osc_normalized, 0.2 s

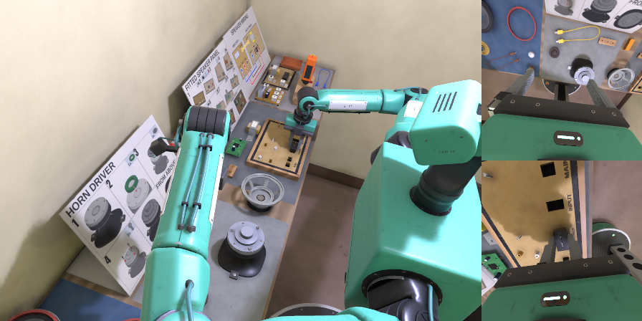R 352 -559 48, 0 0 -100, -100 1 0, 25. L 491 98 334, 0 0 -100, 0 -100 0, 110. Base. Camera 322 599 950, 15 -73 -67, -95 -30 12

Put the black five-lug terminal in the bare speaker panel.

[0.004, 0.001, -0.044, 0.000, 0.000, 0.000, 0.71, -0.001, 0.002, 0.000, 0.000, 0.000, 0.000, -1.00, 0.000, 0.000, 0.000]
